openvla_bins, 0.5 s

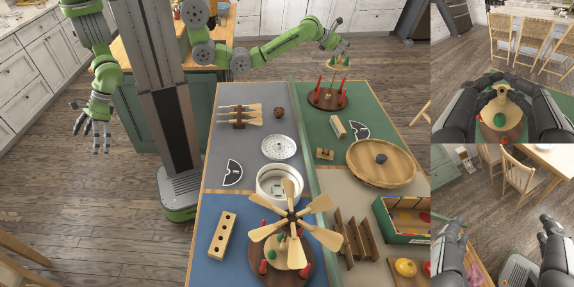R -436 -9 844, -35 90 26, -74 -44 51, 126, tips 18 -74 147, 18 74 147, -18 74 147, -18 -74 147. L 601 -448 1128, 86 12 50, 29 67 -68, 0, tips 18 8 146, 18 -5 146, -18 -15 147, -18 14 146. Base. Camera 839, -8 -70 -71

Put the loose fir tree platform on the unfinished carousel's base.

128 128 128 128 128 128 255 128 128 128 128 128 128 128 128 128 128 128 128 134 181 182 128 128 128 0 128 128 128 128 128 128 128 128 128 128 128 128 128 128 128
